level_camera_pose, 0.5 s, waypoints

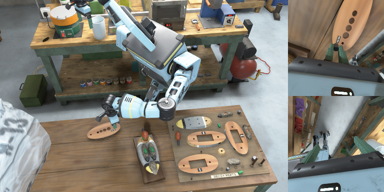R -390 777 1354, 0 100 0, -69 0 72, 110. L -199 1146 809, 1 100 0, -43 0 90, 16. Base. Camera 1221, -1 74 67, 100 1 0
R402694588500600500431500572110 L450787452501600500457500590016 B500500500

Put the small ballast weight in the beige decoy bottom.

R402694589500600500431500572110 L429790450501600500463501593010
